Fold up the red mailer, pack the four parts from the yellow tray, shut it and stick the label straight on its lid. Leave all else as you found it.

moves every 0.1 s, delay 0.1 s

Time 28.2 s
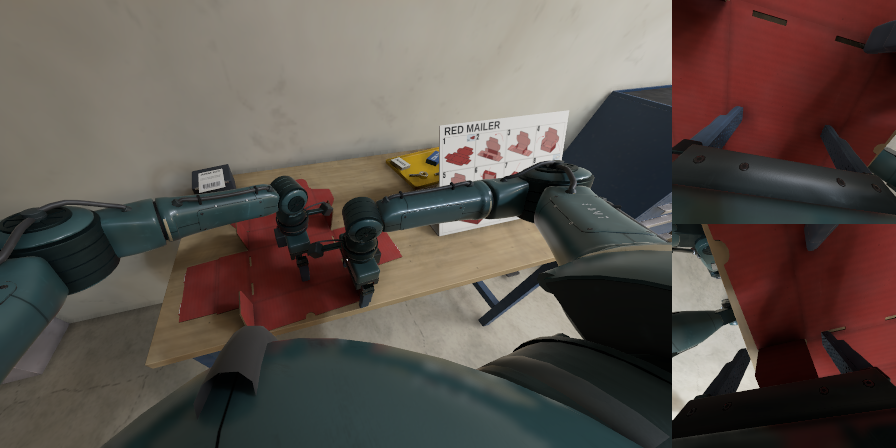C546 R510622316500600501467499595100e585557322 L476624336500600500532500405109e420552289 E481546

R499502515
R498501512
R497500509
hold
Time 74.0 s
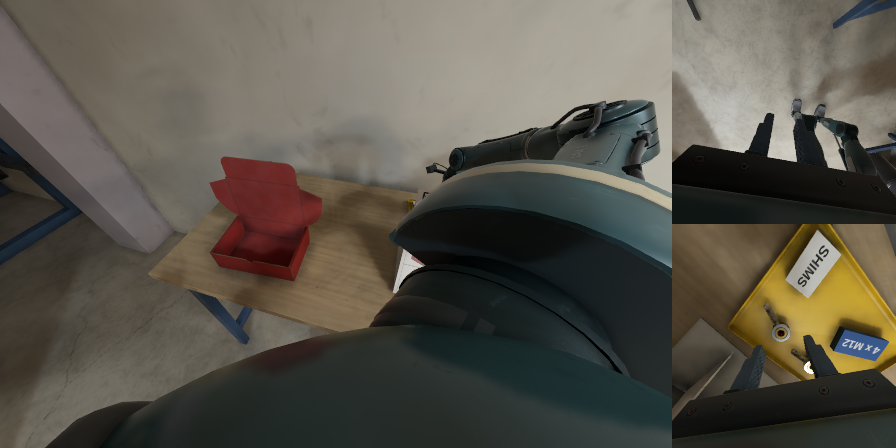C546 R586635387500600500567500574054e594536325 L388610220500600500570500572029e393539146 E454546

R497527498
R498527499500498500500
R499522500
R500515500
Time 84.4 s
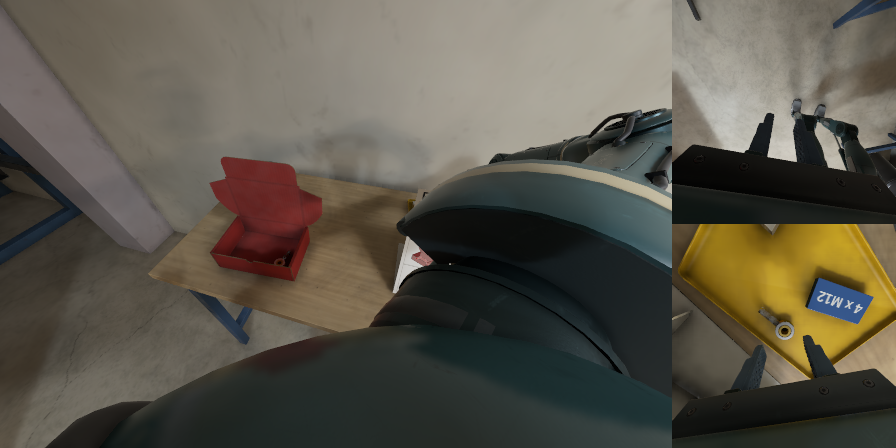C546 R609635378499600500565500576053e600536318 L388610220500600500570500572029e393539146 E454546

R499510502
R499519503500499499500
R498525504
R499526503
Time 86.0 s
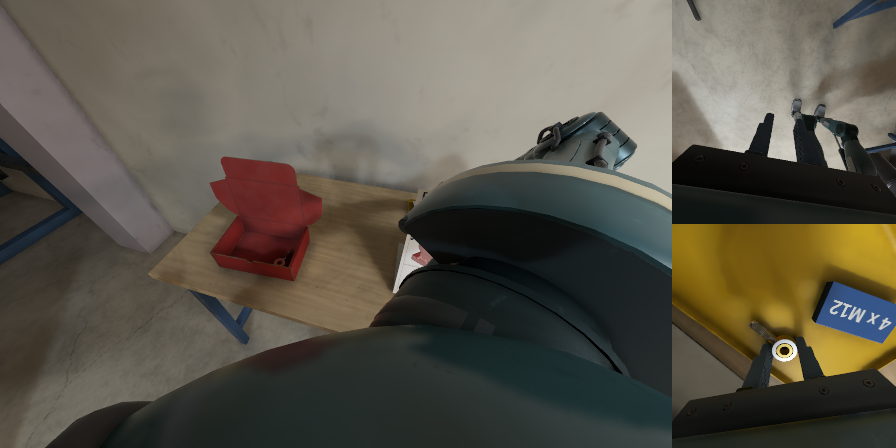C546 R608649380500600500565500576034e591542328 L388610220500600500570500572029e393539146 E454546

hold
R500500500500500500495
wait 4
R500501500
hold
hold
R500492499
R500481499e512489487 Le500501500
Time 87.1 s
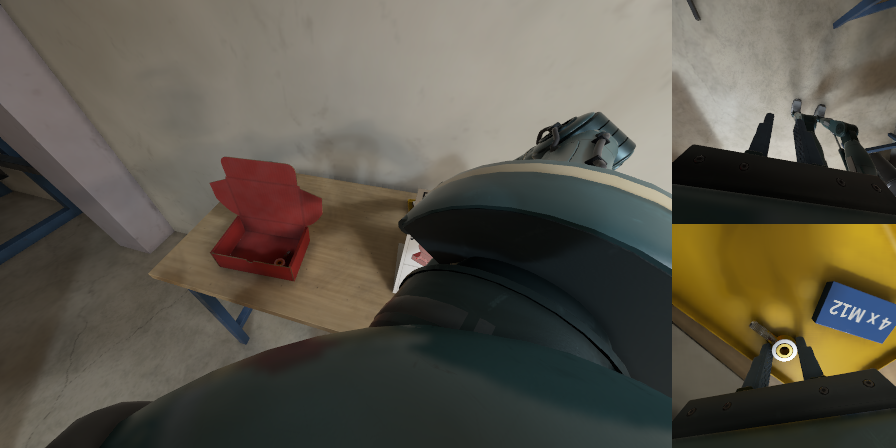C546 R608649380500600500565500576034e591542328 L388610220500600500570500572029e393539146 E454546

R501462499e519482478 Le499501500
R499446500e521478472
R490439503500501500500
R477441507500502500500
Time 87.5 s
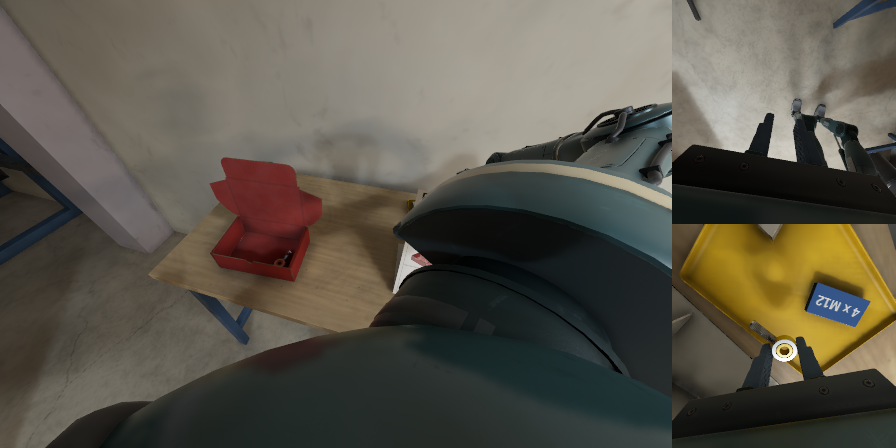C546 R608632380500600500564500576034e598535319 L388610220500600500570500572029e393540146 E454546

R461451511500504500500
R449463512499505501500
R439473507499506501500
R436480500500506500500
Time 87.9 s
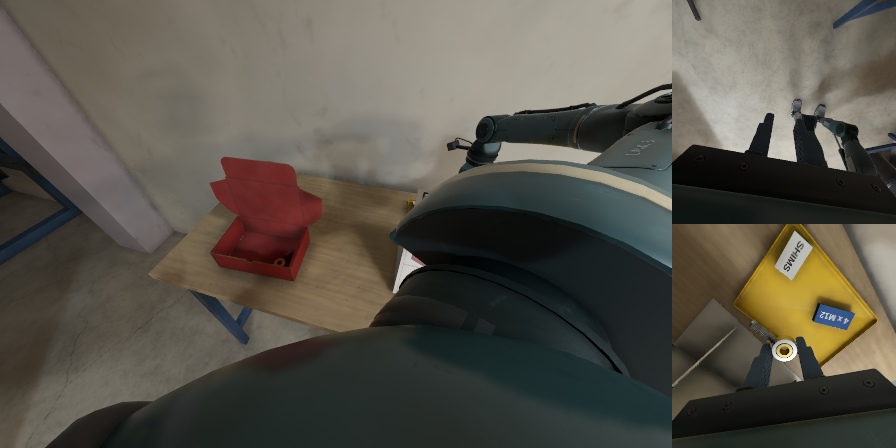C546 R591612384500600500569500573034e601529315 L388610220500600500570500572029e393540146 E454546

R436485493500505500500
R436489488500505501500
R436493484500505501500e495507509
R435495481500505501500e493511512
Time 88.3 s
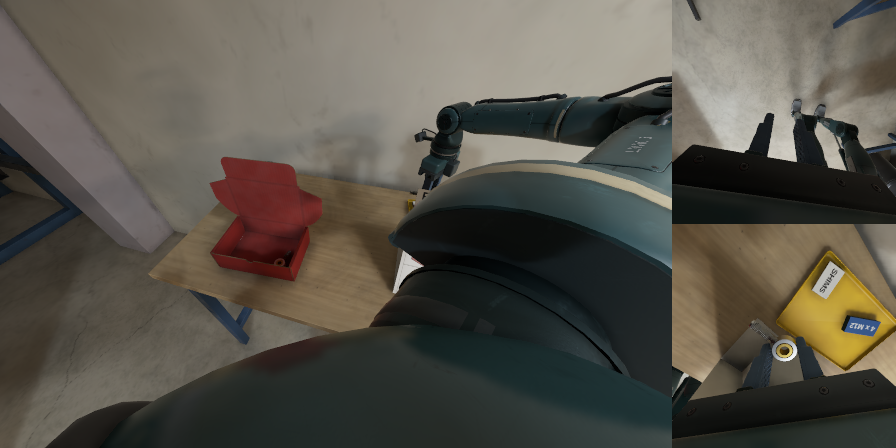C546 R563606380501600500574499567034e599529317 L388610220500600500570500572029e393540146 E454546

R436497479500504501500e495506508 Le500497500
R437499477499504501500e485510520
R437502477499504500500e482515524
R437503477499505500500
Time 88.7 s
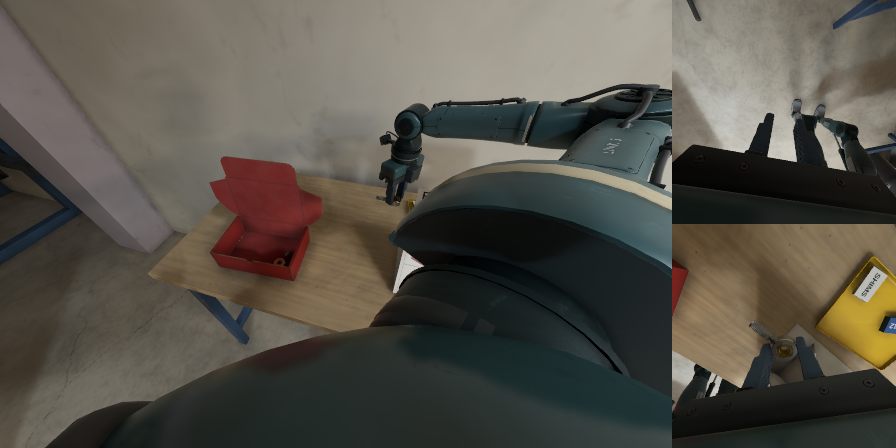C546 R537604371500600500578500563034e595532324 L388610220500600501570500572029e393539146 E454546

R437504477500505500500
R438505476500504500500
R437507477500504501500
R437508479500504501500
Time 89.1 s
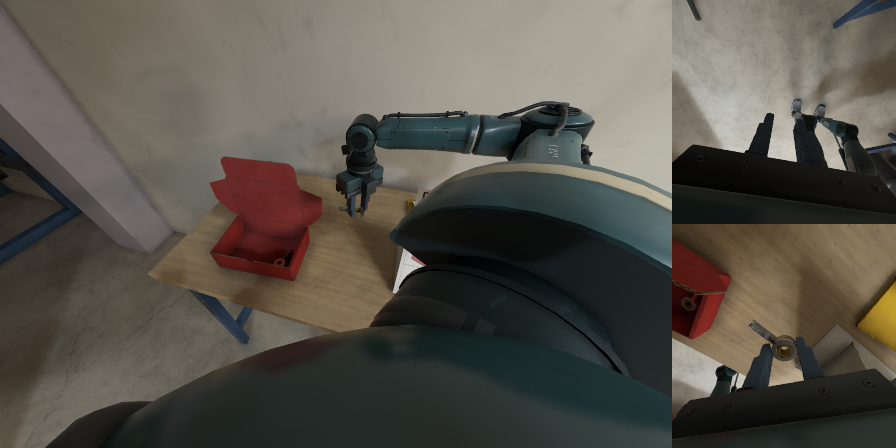C546 R510606360501600500582499558034e583541336 L388610220500600500570500572029e393539146 E454546

R437509481499504501500
R437509482499504500500e443519522
R436510484500505500500e441519517
R435511487501504501500e437517512
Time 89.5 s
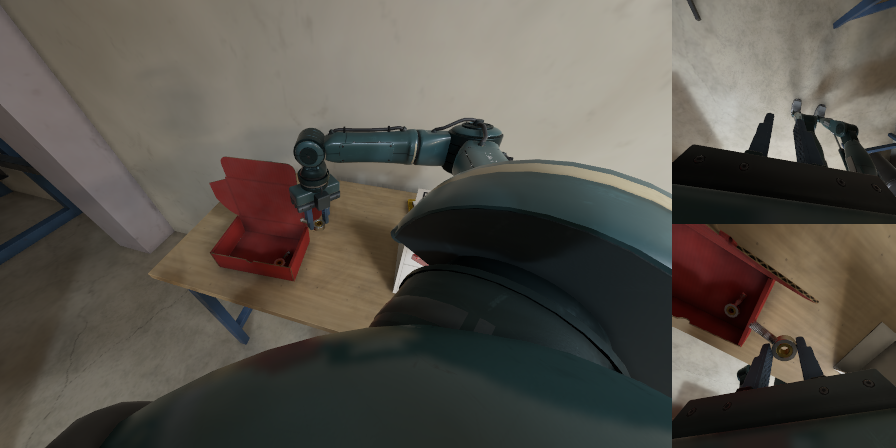C546 R480611352501600500586499552034e555553348 L388610220500600500570500572029e393539146 E454546

R435513490500504501500
R435513495500504501500
R435514501500505501500
R436516506500504500500
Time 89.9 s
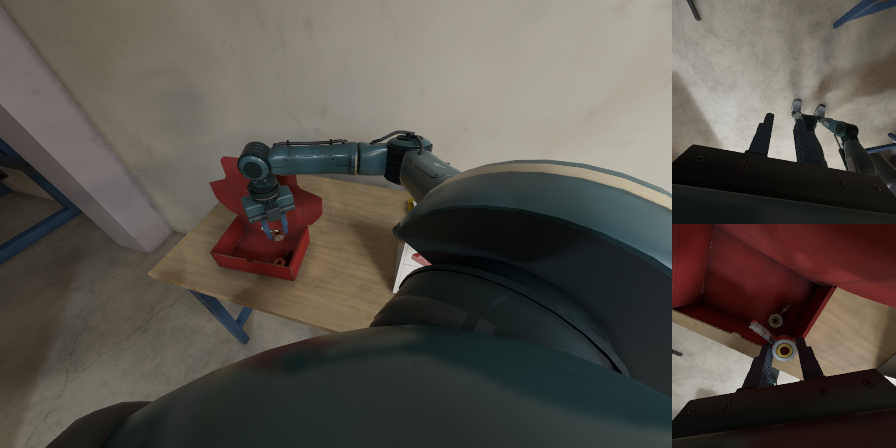C546 R456615349501600500588499547034e534558349 L388610220500600500570500572029e393539146 E454546

R439519509500504500500
R445526510500504501500
R464542508
R485556504
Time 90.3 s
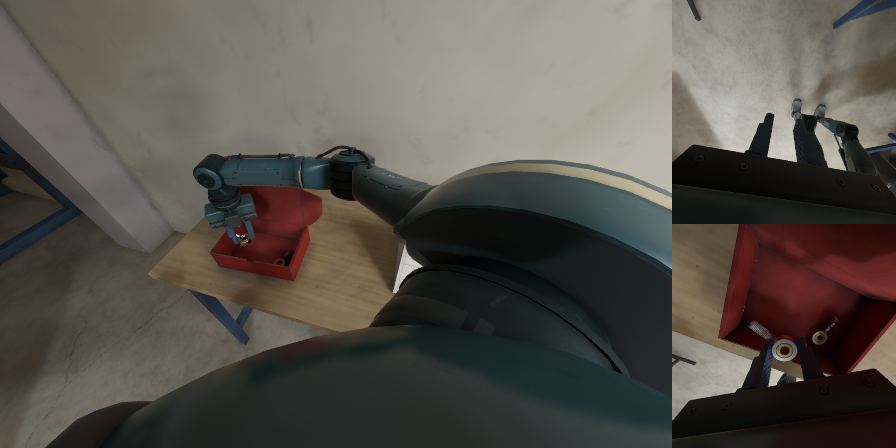C546 R431625352501600499591500542034e507562342 L388610220500600500570500572029e393539146 E454546

R498557502
R501549502500500500500e490516485
R502533501
R501519501500500500510
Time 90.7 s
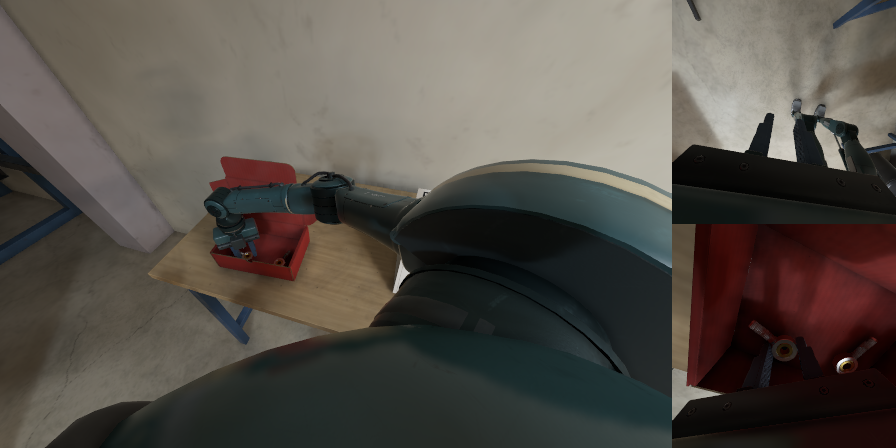C546 R429647353501600499591499541034e499571334 L388610220500600500570500572029e393539146 E454546

R501509501
R502506500500500500500
R501503500
hold
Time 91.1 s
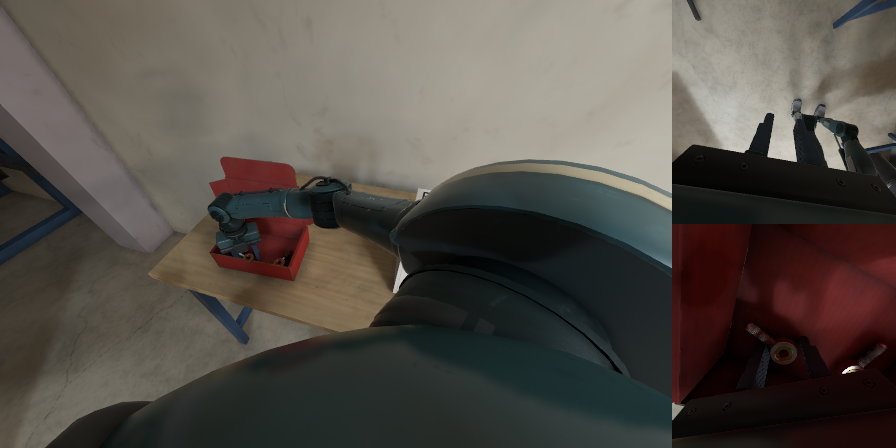C546 R429649353500600500591500541043e498572333 L388610220500600500570500572029e393539146 E454546

hold
R501491500
R500477500
R499456501
R503443501
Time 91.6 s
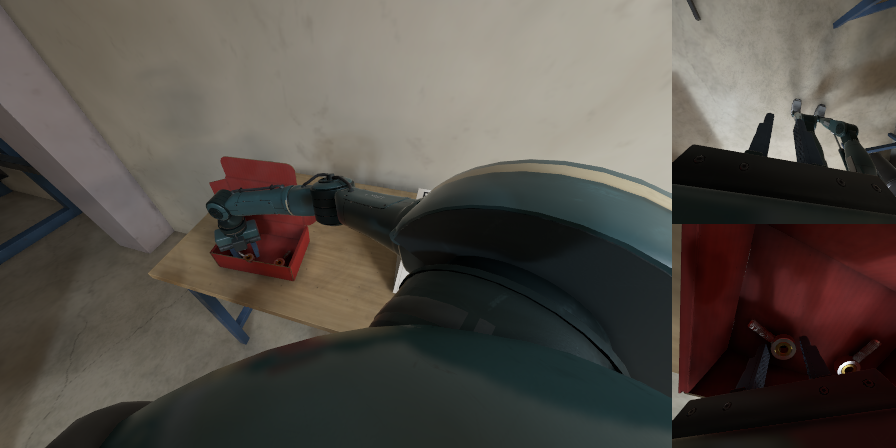C546 R429645353500600500591500541044e499571334 L388610220500600500570500572029e393539146 E454546

R517443502501503500500e527476523
R535454502501507499500
R552469503502509499500
R562481503502511499503
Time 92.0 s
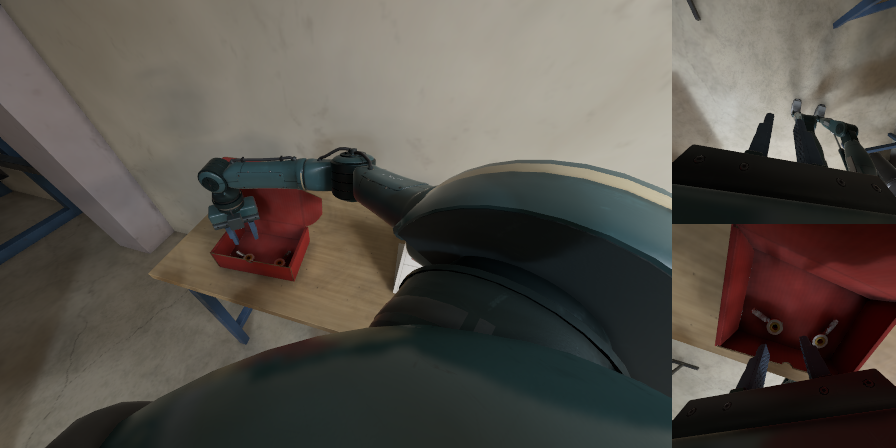C546 R436623354501600501593499537044e510562344 L388610220500600500570500572029e393539146 E454546

R568487503502512499500
R568488504502513498500
R568488506502514498500
R568488508502514498500e561481497
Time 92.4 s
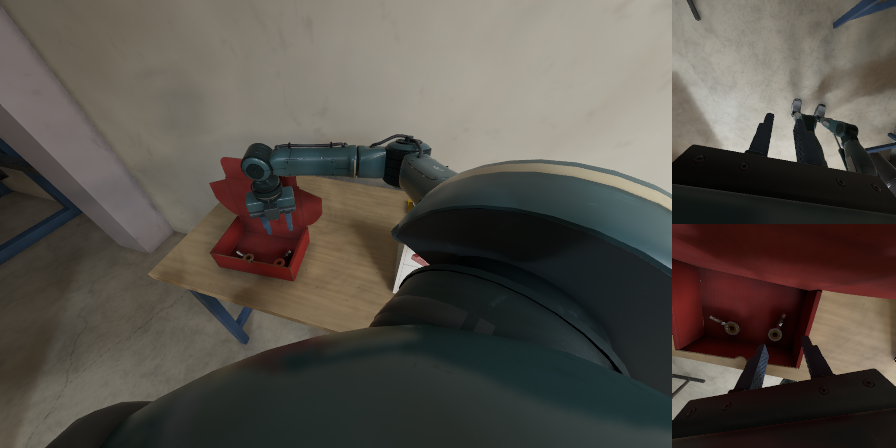C546 R463616355502600505598497521047e537559349 L388610220500600500570500572029e393539146 E454546

R568488511503515498500
R568488513503516498504
R567489516503516498500
R566489519503517498500
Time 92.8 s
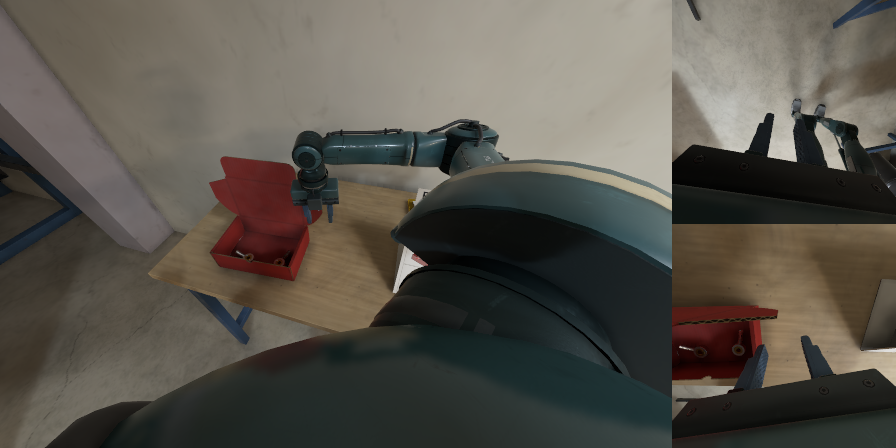C546 R491611359505600508600495499051e563551346 L388610220500600500570500572029e393539146 E454546

R565491522503518498500
R564492525504519498504
R564494527504520497500
R563496528504520497500
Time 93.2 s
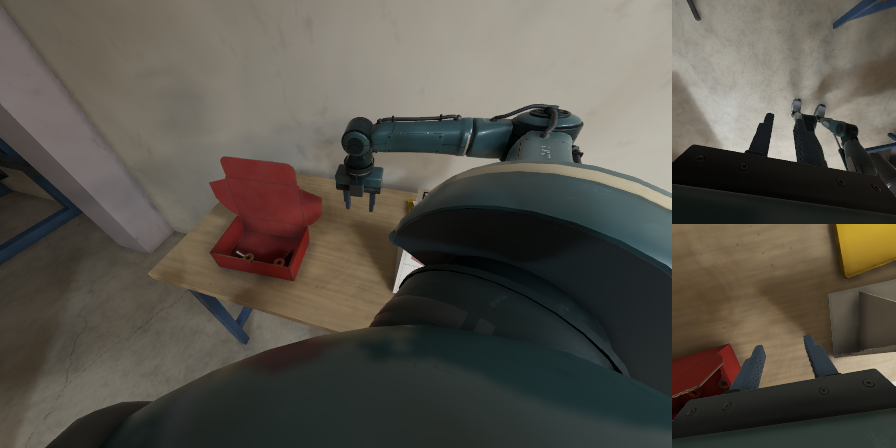C546 R519607368510599511596494473055e583541336 L388610220500600501570500572029e393539146 E454546

R562499529504520498500
R563501529504521498504
R563503528504521498500
R563506526505520498500
